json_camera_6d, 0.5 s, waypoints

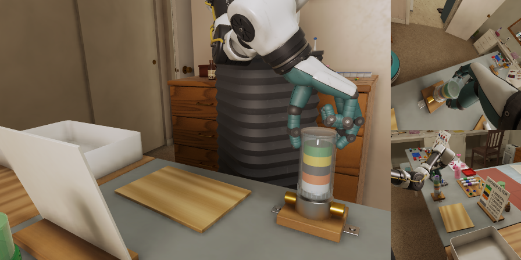R 203 15 465, 5 96 27, 100 -5 -1, 54, tips 14 8 125, 23 78 126, 7 76 126, -10 40 66, -22 39 59. Camera 296, -5 -96 -27
{"arm": {"position": [0.203, 0.015, 0.465], "rotation": [0.000, -0.268, 0.963, 0.999, -0.047, -0.013], "gripper": 0.054, "thumb": [0.014, 0.008, 0.125], "index": [0.023, 0.078, 0.126], "middle": [0.007, 0.076, 0.126], "ring": [-0.010, 0.040, 0.066], "little": [-0.022, 0.039, 0.059]}}

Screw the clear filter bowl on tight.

{"arm": {"position": [0.203, 0.015, 0.465], "rotation": [0.834, -0.182, 0.521, 0.551, 0.202, -0.810], "gripper": 0.034, "thumb": [0.016, 0.026, 0.123], "index": [0.023, 0.067, 0.124], "middle": [0.006, 0.067, 0.123], "ring": [-0.010, 0.040, 0.063], "little": [-0.021, 0.039, 0.057]}}
